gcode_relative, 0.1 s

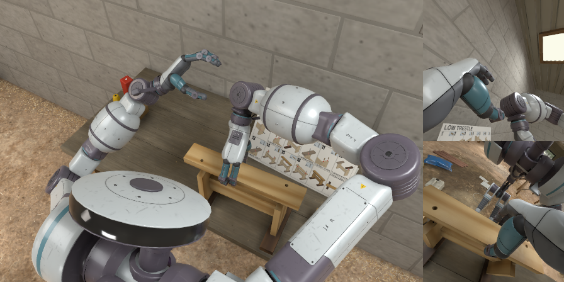R 527 16 257, 0 -1 -100, -100 -6 0, 65, tips 22 15 154, 30 99 155, 5 100 155. L 655 192 473, -1 -100 1, -71 0 -71, 90, tips 21 -3 153, 29 -113 155, 6 -113 155. Base. Camera -73 -300 1222, 53 36 -77, 51 -86 -4

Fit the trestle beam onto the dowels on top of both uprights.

T1 G91 G1 X2.4 Y-0.6 Z-5.1 A-0.1 B-0.1 C-0.3 S49.8
T2 G91 G1 X0.0 Y0.0 Z0.0 A0.0 B0.0 C0.0 S89.8
